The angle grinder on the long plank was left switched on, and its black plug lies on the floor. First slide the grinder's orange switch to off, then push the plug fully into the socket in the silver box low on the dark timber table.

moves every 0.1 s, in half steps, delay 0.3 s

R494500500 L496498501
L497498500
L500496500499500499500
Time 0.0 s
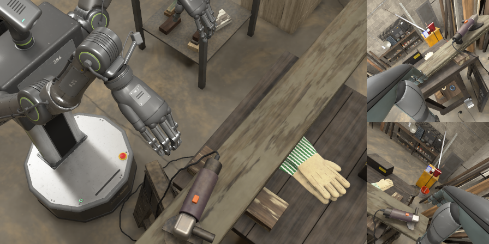C561 R479736379500600500577500437114t518487647i525624648m505625649r485625645l467623622e405747406 L503802511500600500423500563114t518513647i525376648m505376649r485375645l467377622e448745607

L504494499499498496500
L509492497497496494500
L513490496497496491500
L518488493496496490500
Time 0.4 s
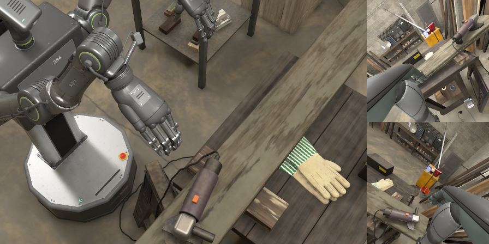C561 R479736379500600500577500437114t518487647i525624648m505625649r485625645l467623622e405747406 L503801511500600500423500563114t518513647i525376648m505376649r485375645l467377622e448745607

L523486492494494486500
L530482490492494483500
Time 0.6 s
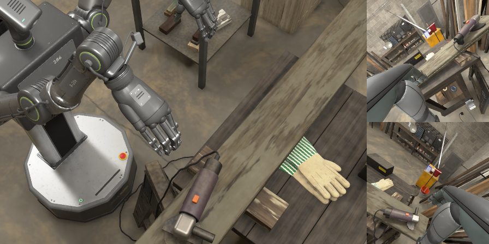C561 R479736379500600500577500437114t518487647i525624648m505625649r485625645l467623622e405747406 L504801511501600499422501563114t518513647i525376648m505376649r485375645l467377622e448745607

L533480488490492482500
L537476486489494480500
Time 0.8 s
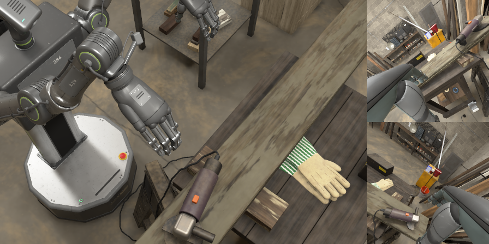C561 R479736379500600500577500437114t518487647i525624648m505625649r485625645l467623622e405747406 L506800510504600498421505562114t518513647i525376648m505376649r485375645l467377622e447745607

L538472485489494477500
L538466482488494476500
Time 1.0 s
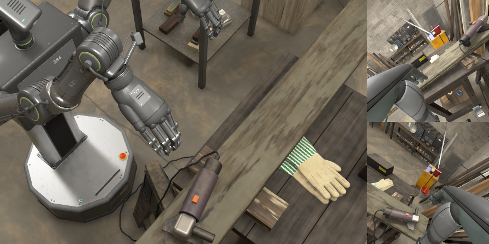C561 R479736379500600500577500437114t518487647i525624648m505625649r485625645l467623622e405747406 L509799509509600496420510560114t518513647i525376648m505376649r485375645l467377622e447744606

L538462479485496473500
L537458475483496474500
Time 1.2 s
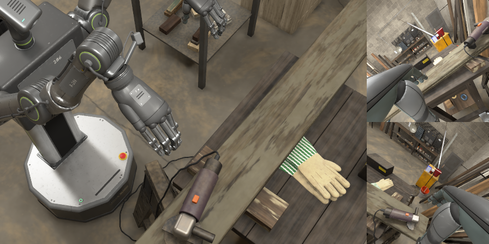C561 R479736379500600500577500437114t518487647i525624648m505625649r485625645l467623622e405747406 L513797508514599493420515558114t518513647i525376648m505375649r485375645l467377622e447744606

L536456473482498473500
L533454471482500473500
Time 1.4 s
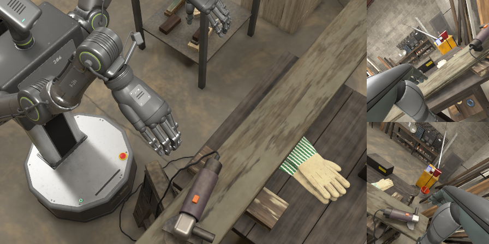C561 R479736379500600500577500437114t518487647i525624648m505625649r485625645l467623622e405747406 L516795507521597490420523556114t518513647i525376648m505375649r485375645l467377622e447743605

L529452466482504473500
L523452463482508473500
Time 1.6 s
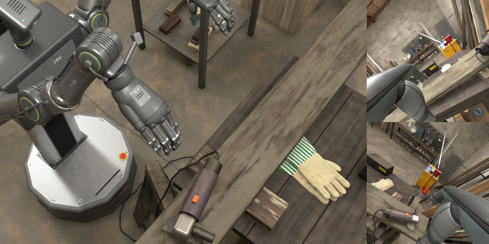C561 R479736379500600500577500437114t518487647i525624648m505625649r485625645l467623622e405747406 L520791504528595486422531554114t518513647i525376648m505375649r485375645l467377622e447743604

L516452462480510474500
L509454460482512476500
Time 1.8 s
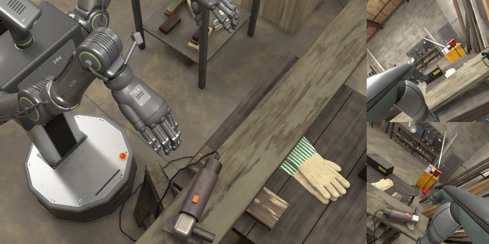C561 R479736379500600500577500437114t518487647i525624648m505625649r485625645l467623622e405747406 L523789503533593483423537553114t518513647i525376648m505375649r485375645l467377622e446742603

L503456458482516479500
L496460456483518480500
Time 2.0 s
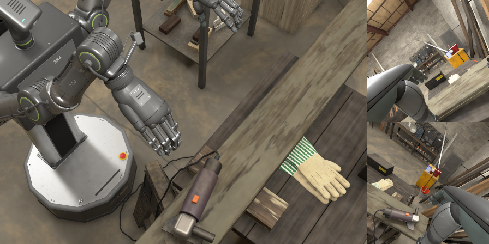C561 R479736379500600500577500437114t518487647i525624648m505625649r485625645l467623622e405747406 L526785499539589478427545552114t518513647i525376648m505375649r485375645l467377622e446740602

L489464455486522483500
L483470457489524486500
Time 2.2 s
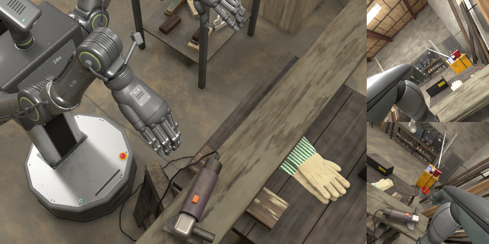C561 R479736379500600500577500437114t518487647i525624648m505625649r485625645l467623622e405747406 L527780495546584471433554552114t518513647i525376648m505375649r485375645l467377622e446740601

L478476457492524489500
L475482460492526491500
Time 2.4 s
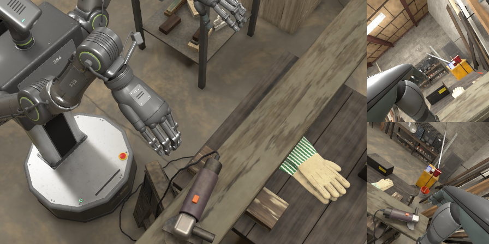C561 R479736379500600500577500437114t518487647i525624648m505625649r485625645l467623622e405747406 L528777492548581466438558552114t518513647i525376648m505375649r485375645l467377622e446739600

L472488463494526494500
L469496466496524499500
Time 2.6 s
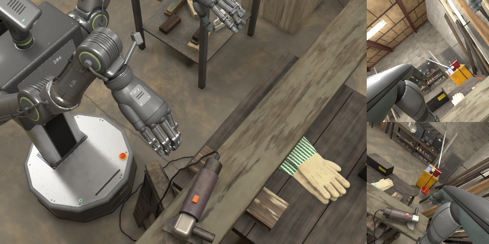C561 R479736379500600500577500437114t518487647i525624648m505625649r485625645l467623622e405747406 L527774487549577459445563555114t518513647i525376648m505375649r485375645l467377622e445738599

L469500471499522501500
L469504474500522506500
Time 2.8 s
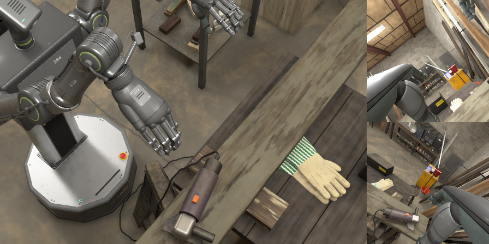C561 R479736379500600500577500437114t518487647i525624648m505625649r485625645l467623622e405747406 L525773483548575455451566557114t518513647i525376648m505375649r485375645l467377622e445737597

L469508480503520506500
L472514486506518509500
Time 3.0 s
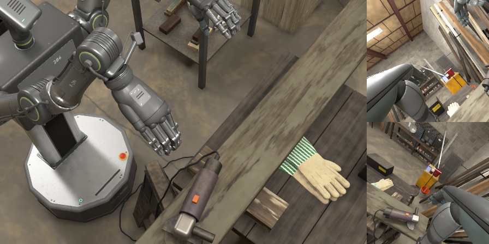C561 R479736379500600500577500437114t518487647i525624648m505625649r485625645l467623622e405747406 L523773481546575452454566559114t518513647i525376648m505375649r485375645l467377622e445736596

L473520490507516510500
Re500500503 L475522494510514510500
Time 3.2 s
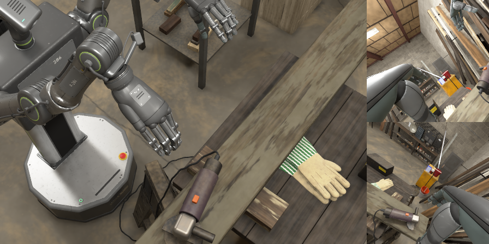C561 R479736379500600500577500437114t518487647i525624648m505625649r485625645l467623622e405747406 L520773478541575449458566562114t518513647i525376648m505375649r485375645l467377622e445735595

L476524498511512511500
R493498501e506506494 L479524501513510510500e504490487
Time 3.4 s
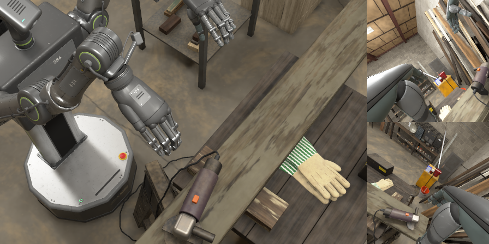C561 R479736379500600500577500437114t518487647i525624648m505625649r485625645l467623622e405747406 L519774476538577448459564565114t518513647i525376648m505375649r485375645l467377622e445735594

L482526504513508510500
L486528506513504510500
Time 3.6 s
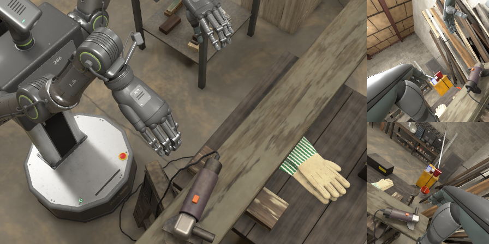C561 R479736379500600500577500437114t518487647i525624648m505625649r485625645l467623622e404746407 L516777475532580449460561569114t518513647i525376648m505375649r485375645l467377622e445735592

L487522510514502509500
L487520513514502509500
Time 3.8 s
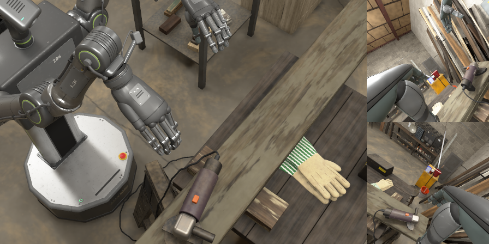C561 R479736379500600500577500436114t518487647i525624648m505625649r485625645l467623622e406748404 L515779475529582451461557572114t518513647i525376648m505375649r485375645l467377622e446732592

L489522511513502507500
L491520511510500507500
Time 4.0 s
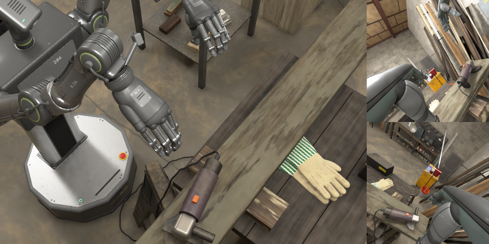C561 R479736379499600500577500437114t518487647i525624648m505625649r485625645l467623622e405747406 L514782475526585453460553574114t518513647i525376648m505375649r485375645l467377622e445733591

L494518511508500506500
L494512511507498504500
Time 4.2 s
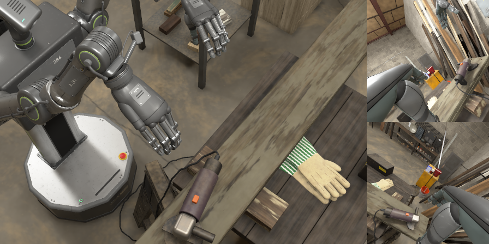C561 R478736380500600500577500437114t518487647i525624648m505625649r485625645l467623622e405746406 L513784476524587456459549577114t518513647i525376648m505375649r485375645l467377622e445732589

L493508510508500503500
L494504508
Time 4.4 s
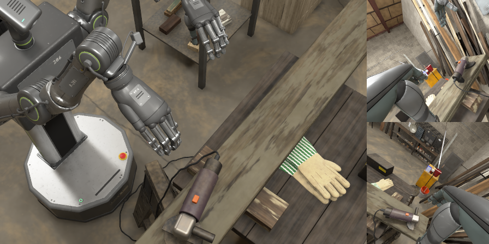C561 R479736379500600500577500437114t518487647i525624648m505625649r485625645l467623622e405747406 L513785477522588458459547578114t518513647i525376648m505375649r485375645l467377622e445732589

L494502506
hold
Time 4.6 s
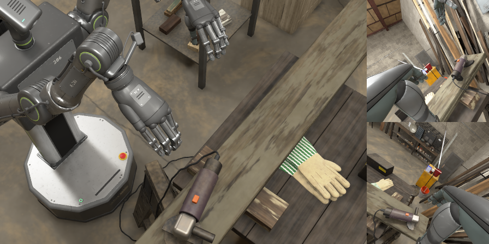C561 R479736379500600500577500437114t518487647i525624648m505625649r485625645l467623622e405747406 L513787478520590461457544579114t518513647i525376648m505375649r485375645l467377622e445732589

hold
hold
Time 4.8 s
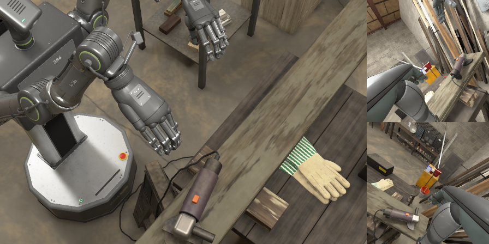C561 R479736379500600500577500437114t518487647i525624648m505625649r485625645l467623622e405747406 L513788478520590462457543580114t518513647i525376648m505375649r485375645l467377622e445732588

hold
hold
R501506493499498499500
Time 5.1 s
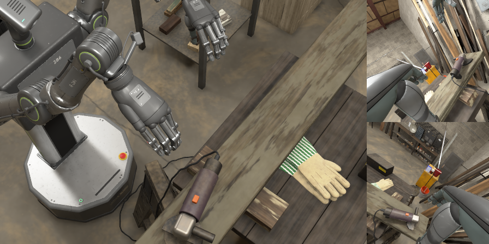C561 R479736379500600500577500437114t518487647i525624648m505625649r485625645l467623622e405747406 L513788478520591463457542580114t518513647i525376648m505375649r485375645l467377622e445732588

R511516486499498496500 L494498503
R529536475496496493500
R546552464493492490500
R561572451492490489500
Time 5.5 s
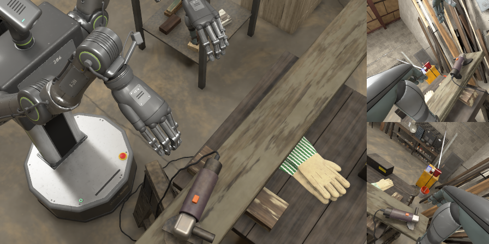C561 R479736379500600500577500437114t518487647i525624648m505625649r485625645l467623622e405747406 L513788478520591463457542580114t518513647i525376648m505375649r485375645l467377622e445732588

R570584443490488487500
R571594441490488484500
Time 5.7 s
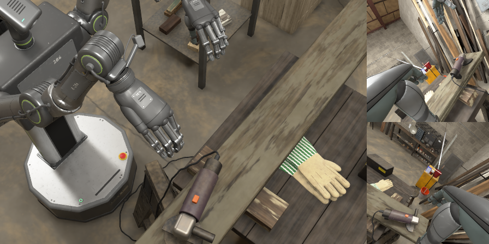C561 R481738378501600499578498437114t518487647i525624648m505625649r485625645l467623622e406749404 L513788479520591463457543580114t518513647i525376648m505375649r485375645l467377622e445732588

R570598443489486483500
R566604444489486483500
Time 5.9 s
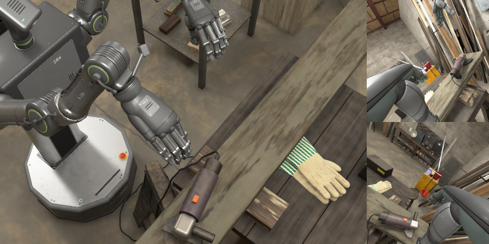C561 R486743374504600497579494440114t518487647i525624648m505625649r485625645l467623622e409756400 L513788478520591463457542580114t518513647i525376648m505375649r485375645l467377622e445732588

R563610447487486481500
R558616451489486480500
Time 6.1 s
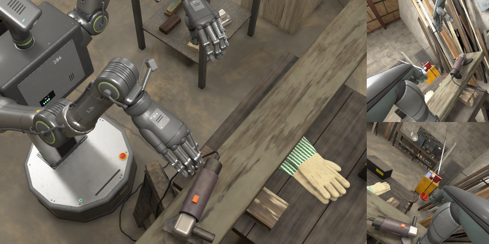C561 R491748370507600495581491442114t518487647i525624648m505625649r485625645l467623622e412764396 L513788478520591463457542580114t518513647i525376648m505375649r485375645l467377622e445732588

R553620454490486479500
R547624457490484479500
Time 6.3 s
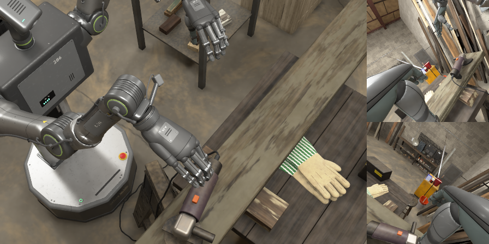C561 R498758364513599491583484446114t518487647i525624648m505625649r485625645l467623622e415774391 L513788478520591463457542580114t518513647i525376648m505375649r485375645l467377622e445732588

R540626461490484479500
R530620468490486479500
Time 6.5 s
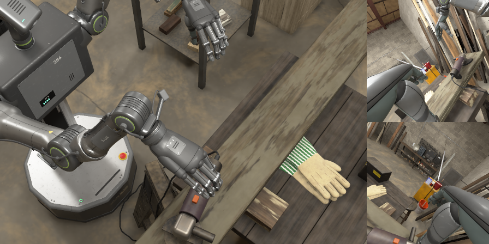C561 R504768360518598488584478450114t518487647i525624648m505625649r485625645l467623622e417785387 L513788478520591463457542580114t518513647i525376648m505375649r485375645l467377622e445732589

R523610475492488480500
R513586482493490484500
